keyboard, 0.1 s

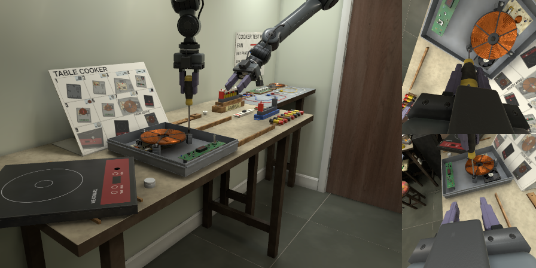R 130 205 1242, -56 54 -62, -74 0 67, 46. L -38 194 1100, 0 100 0, -97 0 23, 31. Base. Camera 1195, 0 30 95, 100 -2 0

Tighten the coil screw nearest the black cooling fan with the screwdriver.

L> x31
